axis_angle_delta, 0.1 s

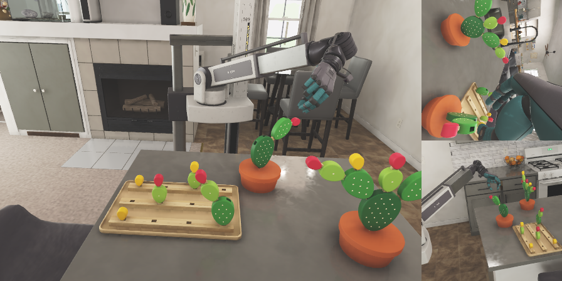R 686 194 260, -14 -62 -77, 97 -23 2, 34, tips 16 22 122, 23 71 123, 6 72 122, -9 31 74, -18 31 65. Base. Camera 1416 -187 507, -89 12 -43, 13 99 2

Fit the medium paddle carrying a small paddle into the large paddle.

position: 3.6 -3.3 0.5; rotation: -0.90 0.00 0.43 1.2; gripper: 3.3; thumb: 0.0 0.0 0.0; index: 0.0 0.0 0.0; middle: 0.0 -0.1 0.0; ring: 0.0 0.1 0.3; little: 0.0 0.0 0.1
base: 0.0 0.0 0.0
